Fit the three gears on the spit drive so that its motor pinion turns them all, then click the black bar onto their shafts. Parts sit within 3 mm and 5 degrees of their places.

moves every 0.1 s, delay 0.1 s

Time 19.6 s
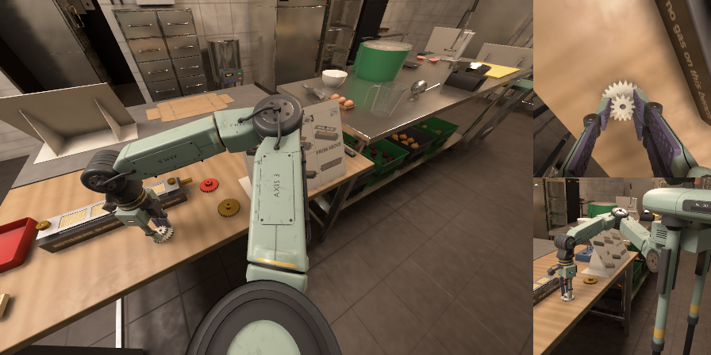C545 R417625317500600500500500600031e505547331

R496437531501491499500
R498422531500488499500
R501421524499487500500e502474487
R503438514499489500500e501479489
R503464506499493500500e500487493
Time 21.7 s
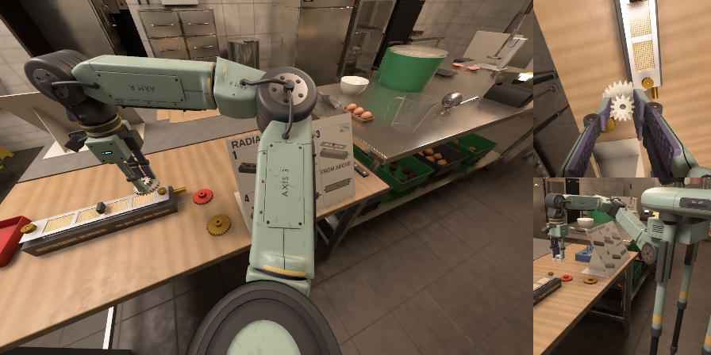C545 R416586331500600500478500598031e506535325

B539458531
B538460530
B535462527
B533465525
B529469523
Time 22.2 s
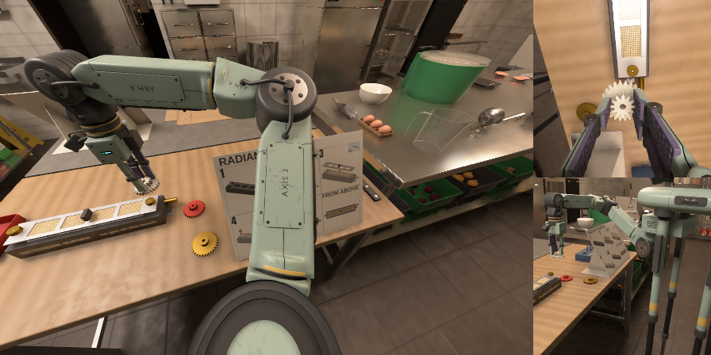C545 R416586331500600500478500598031e506535327

B524474519
B520478516
B515483512
B509490507
hold
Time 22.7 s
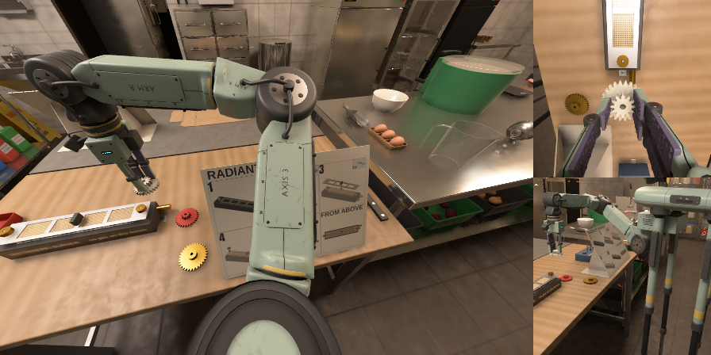C545 R416586331500600500478500598031e506535325

hold
hold
hold
hold
hold
R502500502
